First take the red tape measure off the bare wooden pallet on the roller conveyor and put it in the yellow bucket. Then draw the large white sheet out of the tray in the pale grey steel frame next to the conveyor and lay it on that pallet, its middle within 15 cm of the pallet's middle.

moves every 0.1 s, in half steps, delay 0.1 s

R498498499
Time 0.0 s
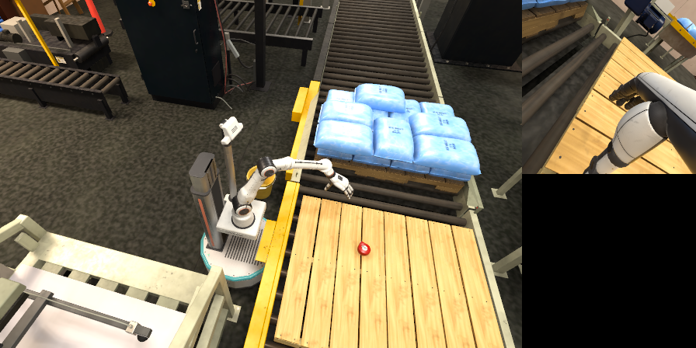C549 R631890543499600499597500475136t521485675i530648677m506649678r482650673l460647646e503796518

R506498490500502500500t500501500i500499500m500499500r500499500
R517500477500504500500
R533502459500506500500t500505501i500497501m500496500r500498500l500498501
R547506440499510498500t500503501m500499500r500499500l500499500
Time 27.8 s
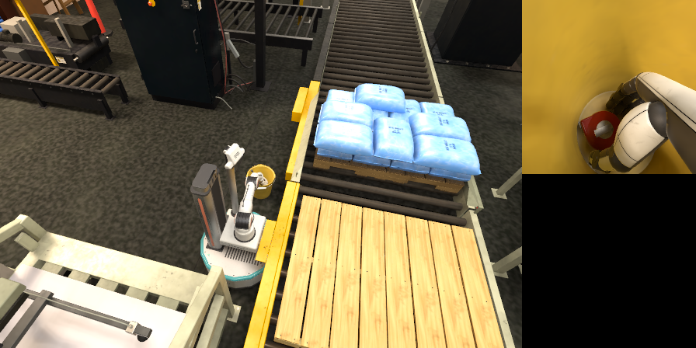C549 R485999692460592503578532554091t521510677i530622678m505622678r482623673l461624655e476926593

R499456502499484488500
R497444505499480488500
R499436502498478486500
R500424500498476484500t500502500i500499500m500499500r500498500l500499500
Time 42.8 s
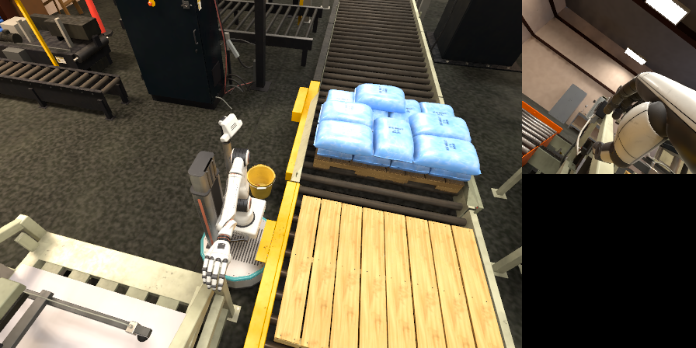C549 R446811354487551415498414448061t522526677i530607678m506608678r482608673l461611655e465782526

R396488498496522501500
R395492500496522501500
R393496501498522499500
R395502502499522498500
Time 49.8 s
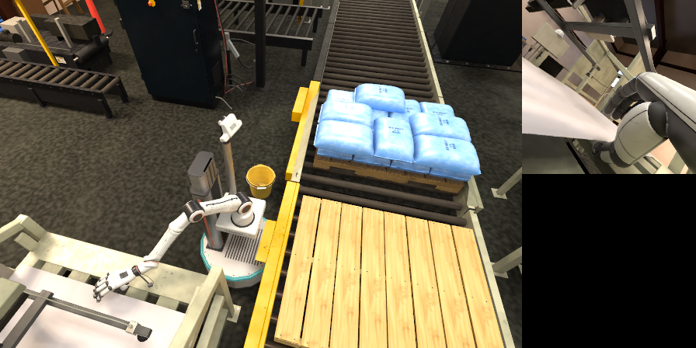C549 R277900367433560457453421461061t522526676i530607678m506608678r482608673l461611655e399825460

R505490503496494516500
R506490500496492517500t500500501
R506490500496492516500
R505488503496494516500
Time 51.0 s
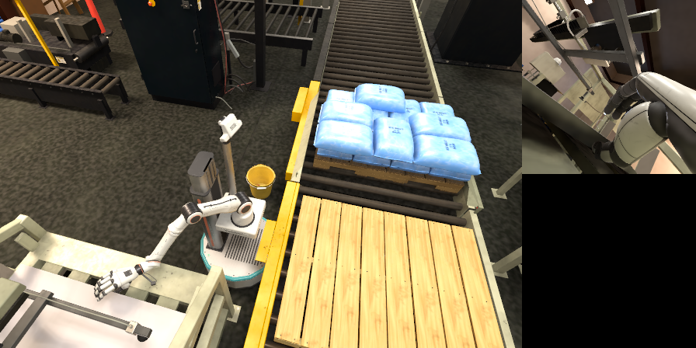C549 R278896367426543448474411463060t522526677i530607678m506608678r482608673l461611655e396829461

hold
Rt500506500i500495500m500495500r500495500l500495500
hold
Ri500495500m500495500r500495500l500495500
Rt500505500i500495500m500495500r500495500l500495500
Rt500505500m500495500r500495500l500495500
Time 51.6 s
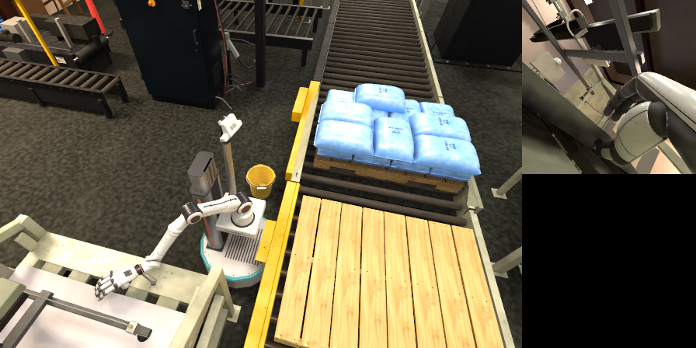C549 R278896367426543448474411463048t522532677i530601678m506601678r482602673l461605655e396829461

Rt500505499i500495500m500495500r500495500l500495500
Rt500506499i500496500m500495500r500495500l500495500
Ri500495500m500495500r500495500l500495500
Ri500495500m500495500r500495500l500495500
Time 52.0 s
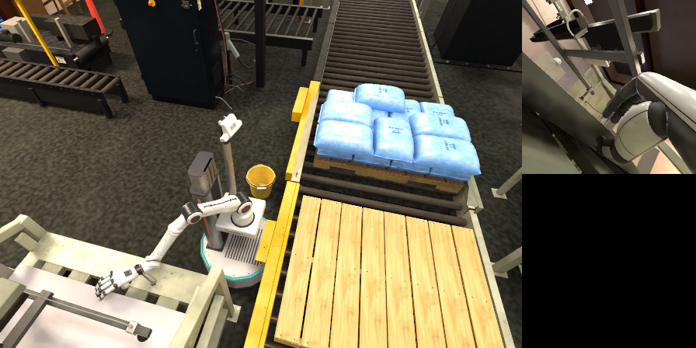C549 R278896367426543448474411463037t522537676i530596678m506595678r483596673l461599655e396829461

Rt499503500i500495500m500495500r500495500l500495500
Ri500495500m500495500r500495500l500495500
Rt500503500i500495500m500495500r500495500l500495500
Rt500504500i500495500m500495500r500495500l500495500
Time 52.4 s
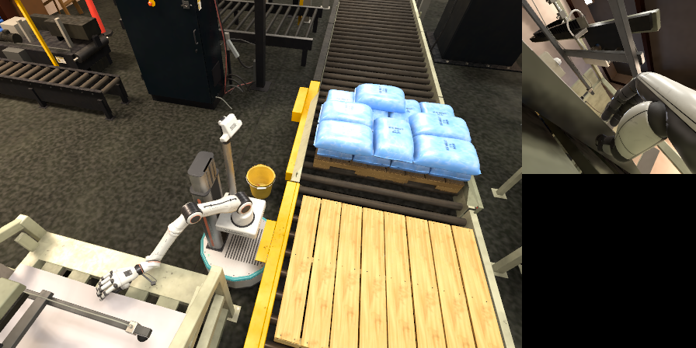C549 R278896367426543448474411463026t521540676i530588678m506588678r483589673l461591655e396829461

Rt500504500i500495500m500495500r500495500l500495500
Rt500504500i500495500m500495500r500495500l500495500
Rt500505500i500495500m500495500r500495500l500495500
Rt500505500i500495500m500495500r500495500l500495500
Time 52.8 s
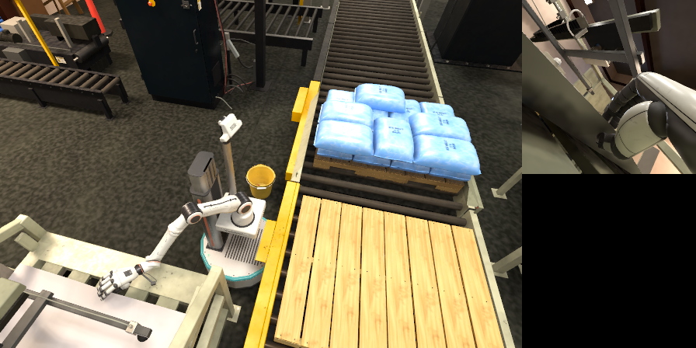C549 R278896367426543448474411463016t522545677i530582678m506582678r483582673l461585655e396829461

Rt500505500i500495500m500495500r500495500l500495500
Rt500505500i500495500m500495500r500495500l500495500
Rt500505500i500494500m500495500r500495500l500495500
Rt500506500i500494500m500495500r500495500l500495500
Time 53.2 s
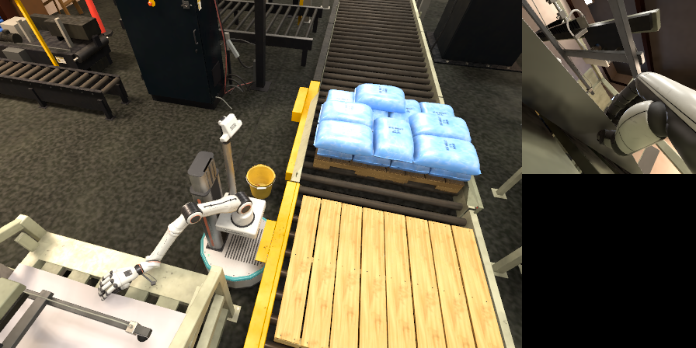C549 R278896367426543448474411463004t522551677i530576678m506575678r482576673l461578655e396829461

Rt500506500i500494500m500495500r500494500l500495500
Rt499507499i500495499m500495499l500496500
Rt500505499i500497499m500497499
Rt501517495i499491497m501494497
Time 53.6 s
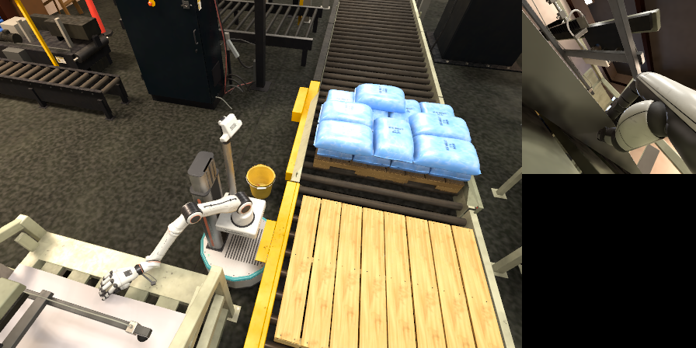C549 R278896367427543448474411463000t522551678i530572679m505573679r482570673l461573655e396829461

Rt502528490i499485494m501491495
Rt503536485i498481492m501489494
hold
hold
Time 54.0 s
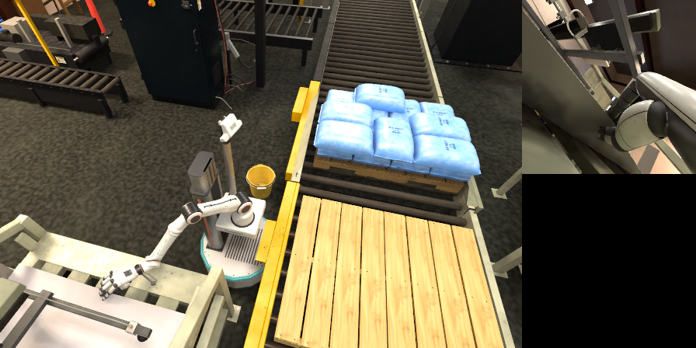C549 R278896367426543448474411463000t522553677i529572678m505573679r482570673l461573655e396829461

hold
hold
hold
hold
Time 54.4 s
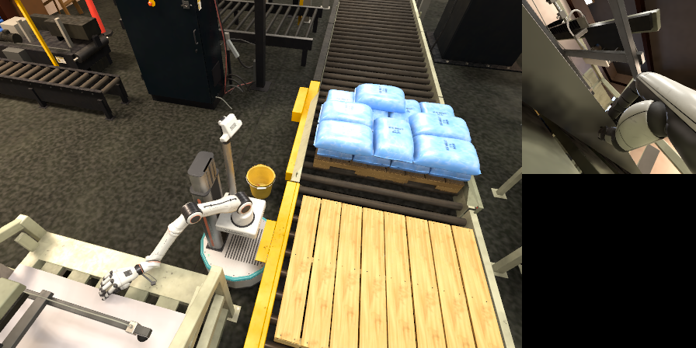C549 R278896367427543448474411463000t522554677i529572678m505573679r482570673l461573655e396829461

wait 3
R509480510498504499500
R520462520493506496500
R531442533490510492500
R538436544491514490500
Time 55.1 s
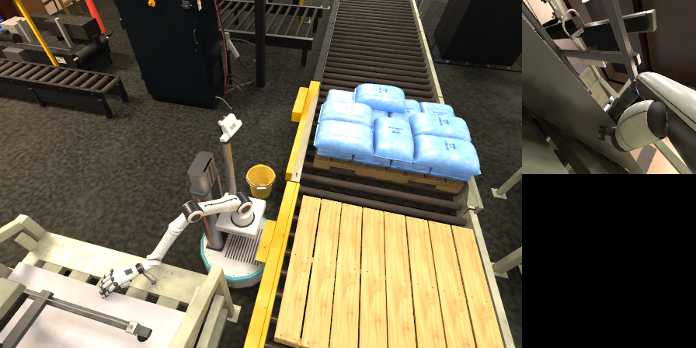C549 R280892369426543448472410466000t522554677i529572678m505573679r482570673l461573655e398825461

R548424550491516490500
R551424553494514491500
R550422551497512495500t503534486
R550420551498512499500
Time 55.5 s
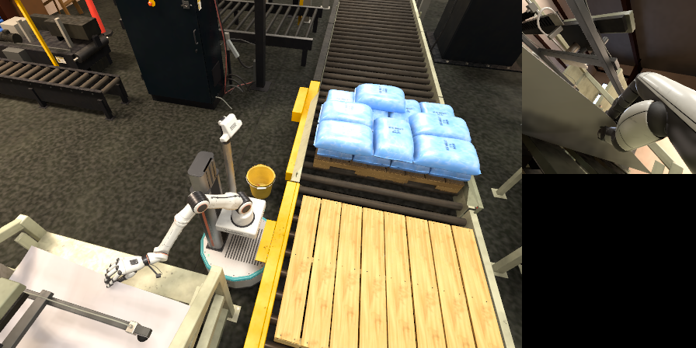C549 R291875381423544454462410476000t522554677i529572678m505573679r482570673l461573655e413804469

R551420547498510501500
R551416545
R548412543500504500500
R546408542500504500500
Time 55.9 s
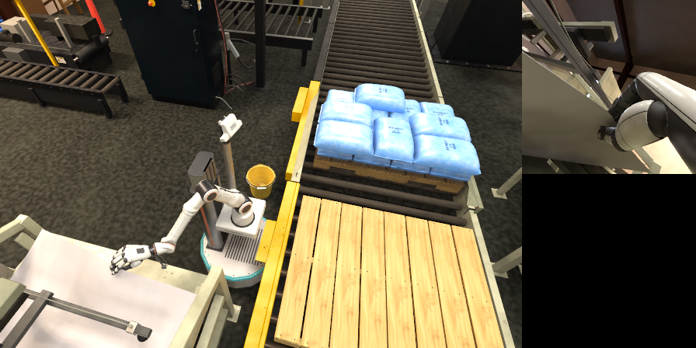C549 R301858391421544457461410480000t522554677i529572678m505573679r482570673l461573655e428791479

R544406536499502502500
R543406532
R541404531499500502500
R540400529497500505500
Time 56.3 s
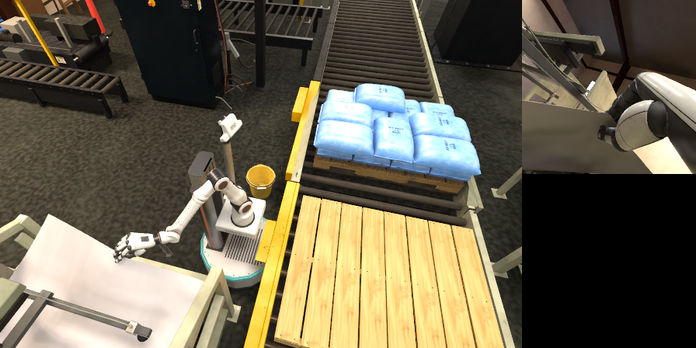C549 R310838399420542458462409481000t522554677i529572678m505573679r482570673l461573655e443783490

R539402525497498505500
R538402521497498505500
R538404521497498505500
R538406521497498503500
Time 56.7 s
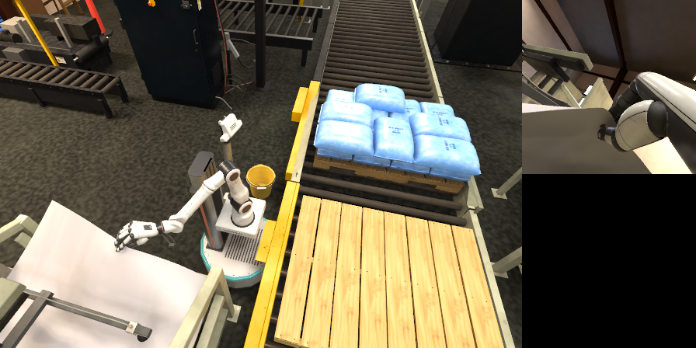C549 R318816404418538457466408482000t522554677i529572679m505572678r482570673l461573655e456780501

R534418520497498503500
R529432517497498505500
R519456511
R512474505499498502500
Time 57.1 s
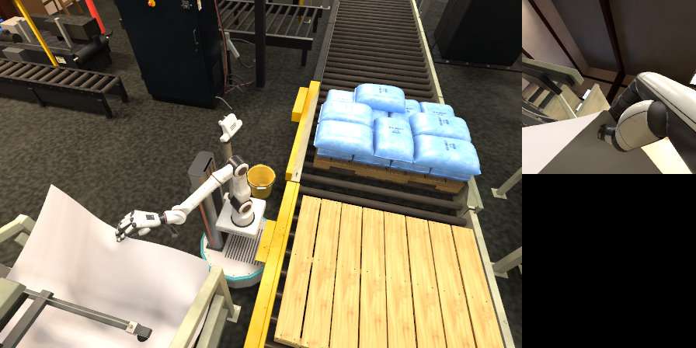C549 R324800407418536456468407483000t522554677i529572679m505572678r482570673l461573655e464780507

R507488502
hold
hold
hold
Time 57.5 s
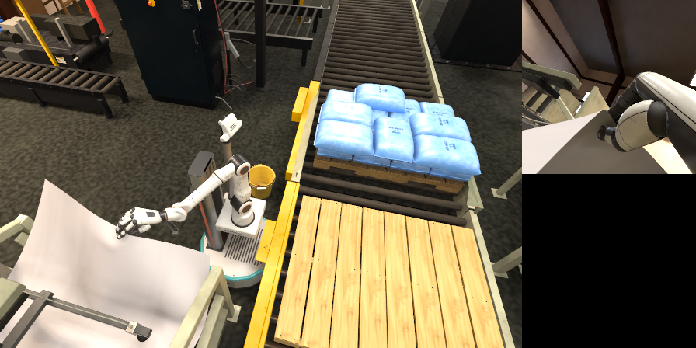C549 R325798408418535455469406483000t522554677i529572679m505572678r482570673l461573655e465780507

hold
hold
R506498498
hold
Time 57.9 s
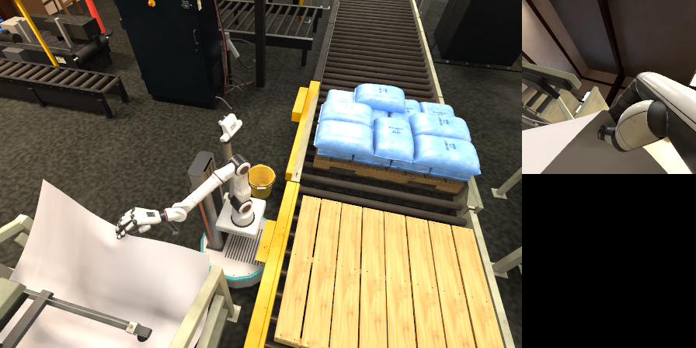C549 R325798408418535455469406483000t522554677i529572679m505572678r482570673l461573655e465780507

hold
R502498501
hold
hold
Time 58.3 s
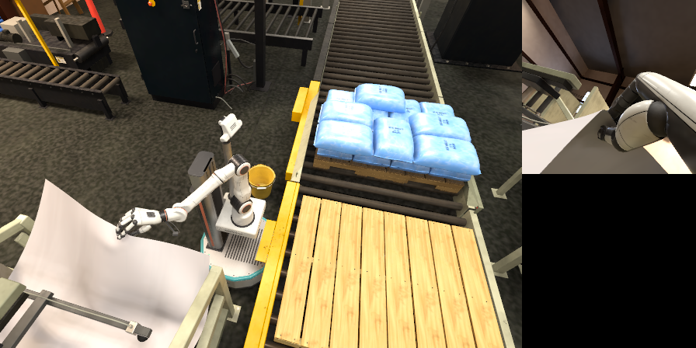C549 R325798408418535455469406483000t522554677i529572679m505572678r482570673l461573655e465780507

hold
hold
hold
hold
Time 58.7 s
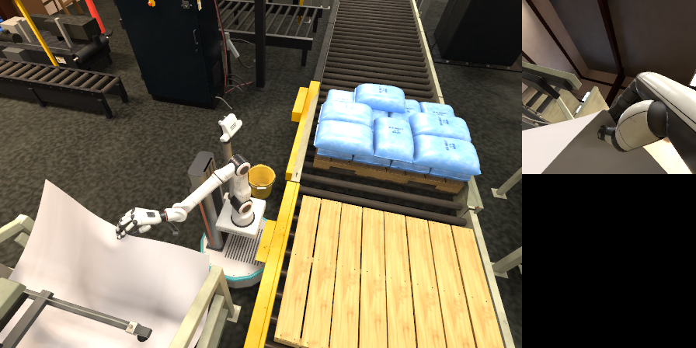C549 R325799408418535455469406483000t522554677i529572679m505572678r482570673l461573655e465780507

R504496501
R504492501e502494501
R504484501e500486500
R504476499e500478500
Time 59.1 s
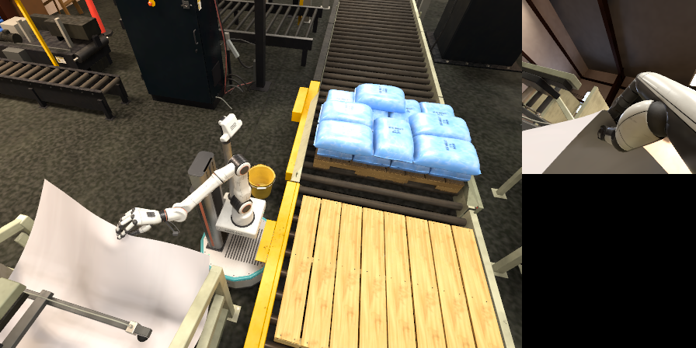C549 R325798408418535455469406483000t522554677i529572679m505572678r482570673l461573655e465778507

R504470499e500472500
R504462501e501464502
R502454501e502460501
R502450501e502460501
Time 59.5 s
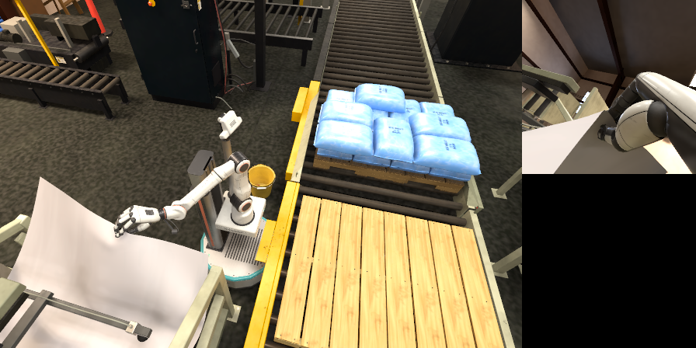C549 R325792407418535455469406483000t522554677i529572679m505572678r482570673l461573655e465773507

R502448501e503460503
R504450501e503460503
R504454501e502460501
R504458501e502460501
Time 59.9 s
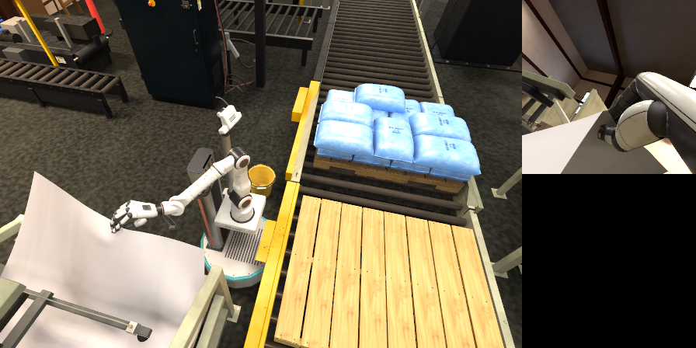C549 R325782407418535455469406483000t522554677i529572679m505572678r482570673l461573655e465764508

R504460501e501460502
R504458501e501460502
R504456501e502460501
R504456501e502460501
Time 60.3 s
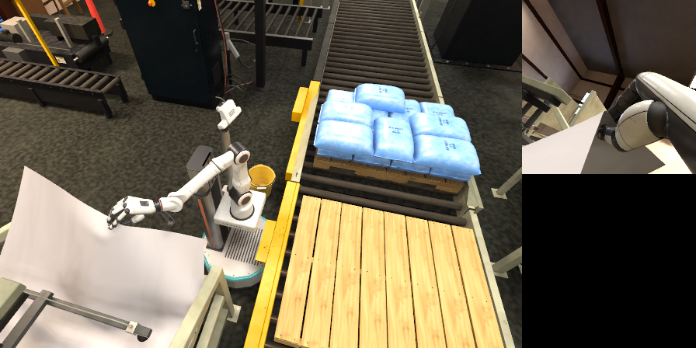C549 R325773407418535455469406483000t522554677i529572679m505572678r482570673l461573655e465756508

R504458501e502460501
R503454503e502460501
R503454503e502460501
R504458501e501460502
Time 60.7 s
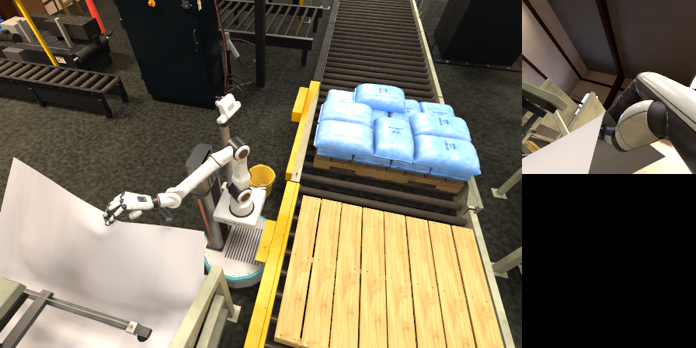C549 R325763408418535455469406483000t522554677i529572679m505573678r482570673l461573655e466745508

R504460499e500458500
R504458501e500458500
R502458501e500458500
R504456501e500460500
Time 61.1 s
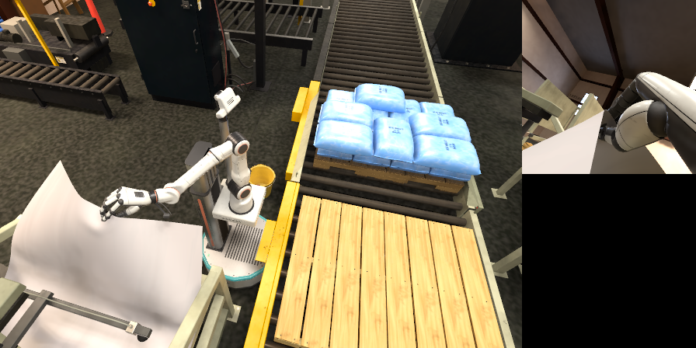C549 R325754408418535455469406483000t522554677i529572679m505572678r482570673l461573655e466736508

R504456499e500460500
R504458501e500460500
R504458501e500460500
R502456501e500460500
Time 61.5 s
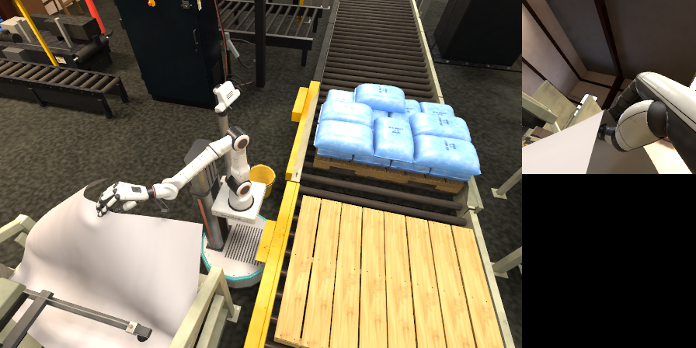C549 R325746408418535455469406483000t522554677i529573679m505572678r482570673l461573655e466729508

R504454501e500460500
R504456501e501460502
R504458501e500460500
R504456501e500460500
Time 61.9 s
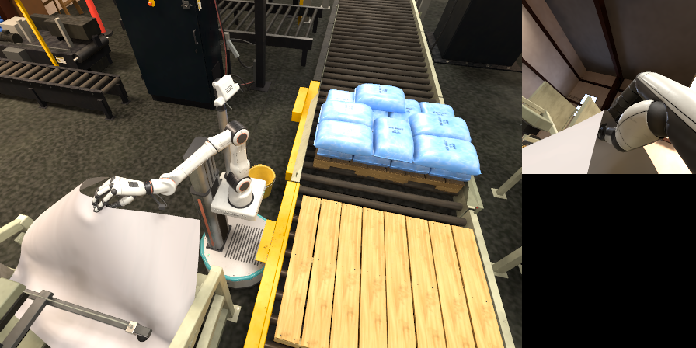C549 R325737408418535455469406483000t522554677i529573679m505572678r482570673l461573655e466720508

R504458501e500460500
R504458501498498501500e500460500
R504456499e500460500
R504458501e500460500
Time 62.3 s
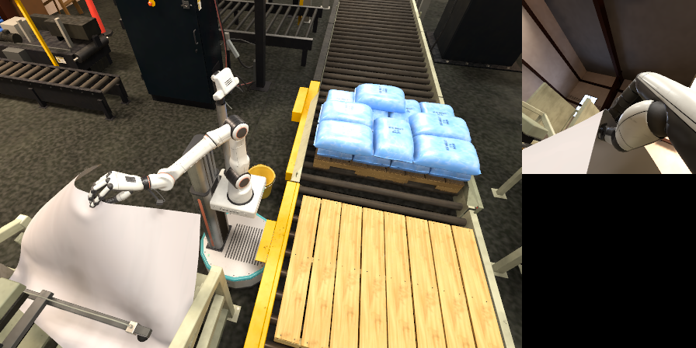C549 R325727408418535455469406483000t522554677i529572679m505572678r482570673l461573655e465709508

R504460501e500458500
R504466501e498458499
R504474499e498466499
R504482501e499480498
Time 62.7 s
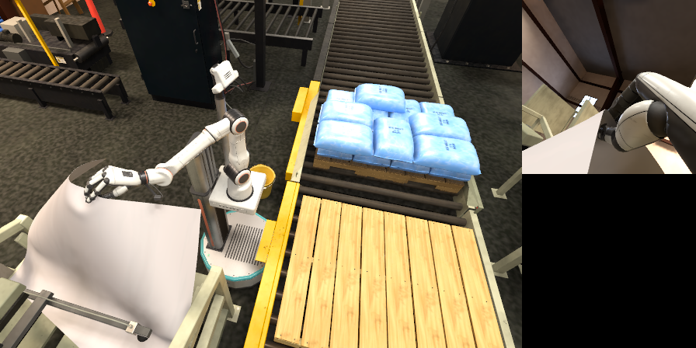C549 R325720408418535455469406483000t522554677i529573679m505572678r482570673l461573655e465700507

R504488501e500492500
hold
hold
hold
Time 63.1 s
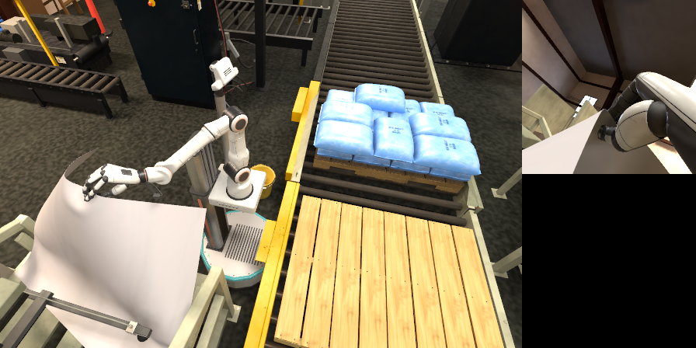C549 R325719408418535455469406483000t522554677i529573679m505572678r482570673l461573655e465699507

R504496501
hold
hold
hold
